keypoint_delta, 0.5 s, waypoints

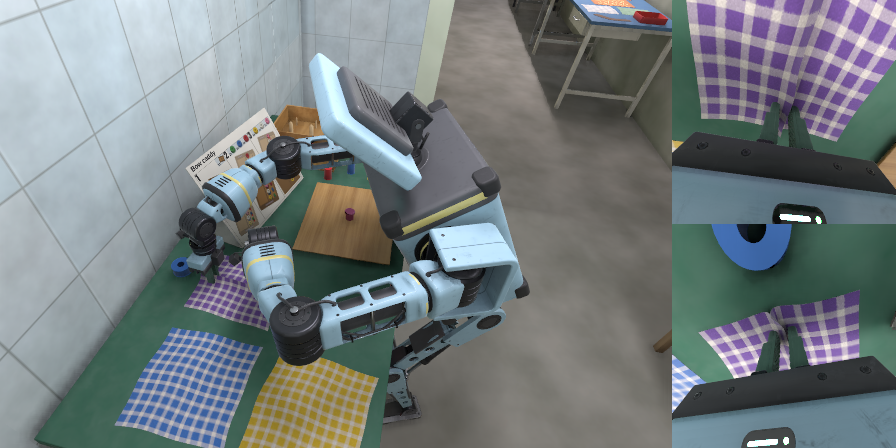R -332 899 723, 1 100 -1, 30 1 95, 13. L -159 899 671, -1 100 0, 28 0 96, 14. Base. Camera 912, 2 68 73, 100 -3 0

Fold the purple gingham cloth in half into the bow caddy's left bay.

R500504499502500504498500494 L499504499499500492503500504
